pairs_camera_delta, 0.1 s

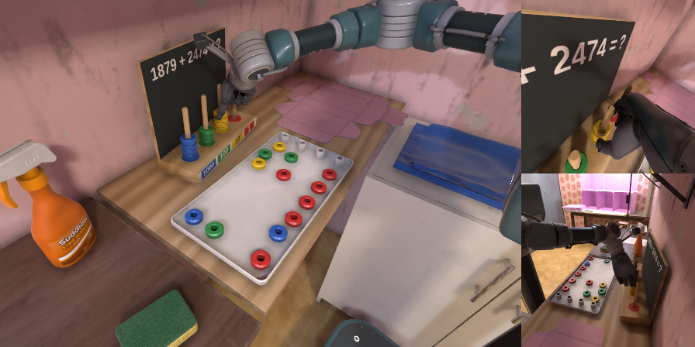R -97 -167 738, -42 65 63, 15 -64 75, 27, tips 14 17 124, 15 76 125, 6 43 73, -10 41 64, -22 40 57. Camera 457, 6 -76 -65

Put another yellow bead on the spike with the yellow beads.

position x=+26 y=-4 z=-8 rotation rx=+0.0 ry=+0.5 rz=-1.4 grip=+1 thumb thumb_x=+0 thumb_y=+0 thumb_z=+0 index index_x=+0 index_y=+0 index_z=+0 middle middle_x=+0 middle_y=+0 middle_z=+1 ring ring_x=+0 ring_y=+0 ring_z=+1 little little_x=+0 little_y=+0 little_z=+2
